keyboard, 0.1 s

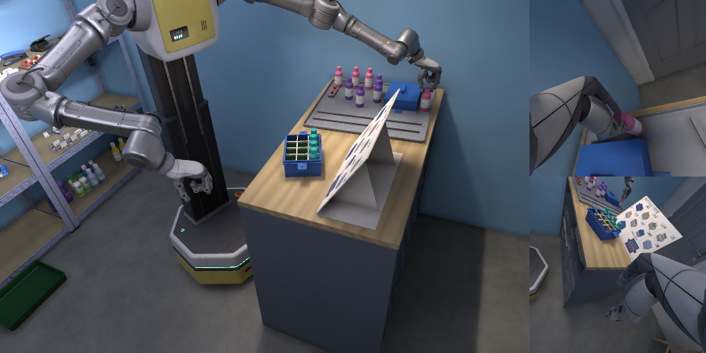R -277 719 846, 0 100 0, 93 0 37, 31, tips 13 18 134, 16 83 135, 7 47 80, -11 44 71. L 606 776 1471, 0 100 0, -100 0 9, 7, tips 16 -34 134, 16 -68 135, 7 -47 78, -11 -44 69. Base. Camera 1700, -7 62 78, 99 11 0

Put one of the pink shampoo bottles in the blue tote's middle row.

L> r11 x7 ring 0 0 -2
